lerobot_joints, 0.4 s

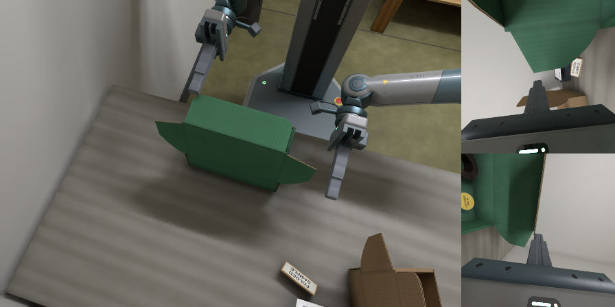R joints -7 42 -35 127 -48 -51 -11, 551 -276 1075, 99 -3 -14, 14 0 99, 0. L joints 43 26 -94 96 -45 -77 16, 684 80 1016, 100 -3 -9, -9 0 -100, 0. Torso joints 935. Base. Camera 921 -75 1686, -36 -12 -92, -29 96 0
{"right_j1.pos": -6.7, "right_j2.pos": 42.0, "right_j3.pos": -35.5, "right_j4.pos": 127.4, "right_j5.pos": -48.5, "right_j6.pos": -51.4, "right_j7.pos": -11.4, "right_grip.pos": 0, "left_j1.pos": 43.5, "left_j2.pos": 25.6, "left_j3.pos": -93.9, "left_j4.pos": 96.3, "left_j5.pos": -44.9, "left_j6.pos": -76.8, "left_j7.pos": 15.9, "left_grip.pos": 0, "t1.pos": 935.4, "forward.pos": 0.0, "left.pos": 0.0, "turn_left.pos": 0.0}

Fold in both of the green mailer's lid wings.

{"right_j1.pos": -12.5, "right_j2.pos": 48.8, "right_j3.pos": -25.4, "right_j4.pos": 116.2, "right_j5.pos": -58.9, "right_j6.pos": -38.0, "right_j7.pos": 9.8, "right_grip.pos": 0, "left_j1.pos": 43.5, "left_j2.pos": 25.5, "left_j3.pos": -93.9, "left_j4.pos": 96.3, "left_j5.pos": -44.9, "left_j6.pos": -76.8, "left_j7.pos": 16.0, "left_grip.pos": 0, "t1.pos": 934.7, "forward.pos": -0.1, "left.pos": 0.1, "turn_left.pos": 0.0}
